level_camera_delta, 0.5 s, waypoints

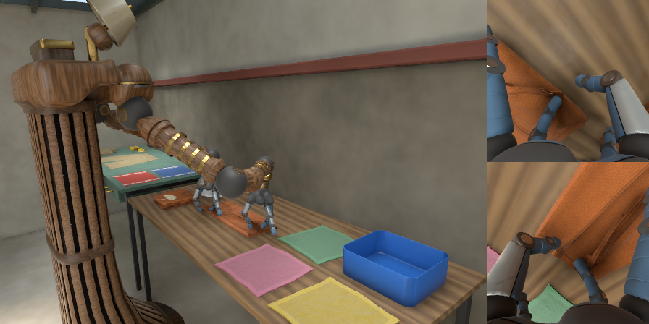R 40 614 1400, -17 98 -12, 88 21 44, 44, tips 0 -32 179, 145 0 158, 0 32 179, -146 0 157. L -223 610 1629, -17 98 -12, -80 -20 -56, 44, tips 0 32 179, 144 0 159, 0 -32 179, -138 0 164. Base. Camera 649, -1 22 98, 100 4 0

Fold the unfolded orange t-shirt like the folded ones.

R481469488500500500501t500500500i500500500m500500500r500500501 L480472486500500500501t500500500i503500498m500500500r494500496
